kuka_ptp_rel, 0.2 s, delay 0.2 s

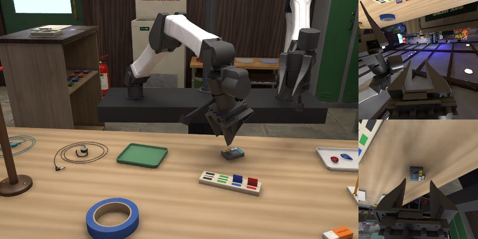R joints 36 52 53 71 67 -78, 438 8 68, -18 35 -92, -91 -42 2, 60. L joints 10 -5 145 -44 67 -4, 471 167 211, 84 -53 -9, 54 84 3, 34. Camera 1288 -109 484, -92 -1 -39, -1 100 0

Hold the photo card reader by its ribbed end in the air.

R: PTP_REL {A1 0.00, A2 0.00, A3 0.00, A4 -0.16, A5 0.00, A6 0.00}
